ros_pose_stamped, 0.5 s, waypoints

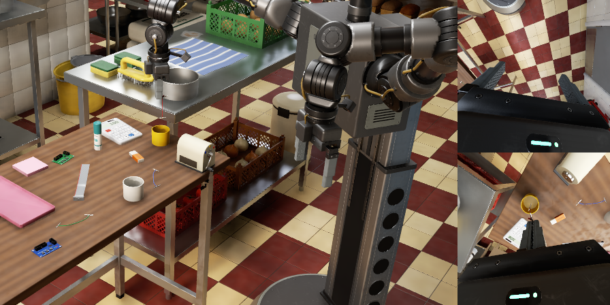R 486 -399 181, 0 0 -100, 16 99 0, 2. L 409 417 351, 0 0 -100, 0 100 0, 110. Base. Camera 1139 1507 1092, -38 -79 -48, -91 40 6
right_pose: {position: {x: 0.4859, y: -0.3994, z: 0.1805}, orientation: {x: -0.081, y: -0.997, z: 0.001, w: 0.001}}
right_gripper: {position: 0.0016}
left_pose: {position: {x: 0.4091, y: 0.4165, z: 0.3508}, orientation: {x: 0.000, y: 1.000, z: 0.000, w: 0.000}}
left_gripper: {position: 0.1100}
base: {forward: 0.0000, left: 0.0000, turn_left: 0.000}

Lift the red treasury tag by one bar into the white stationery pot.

right_pose: {position: {x: 0.5830, y: -0.2415, z: 0.1805}, orientation: {x: 0.035, y: -0.999, z: -0.001, w: 0.001}}
right_gripper: {position: 0.0028}
left_pose: {position: {x: 0.4094, y: 0.4170, z: 0.3505}, orientation: {x: 0.000, y: 1.000, z: 0.000, w: 0.000}}
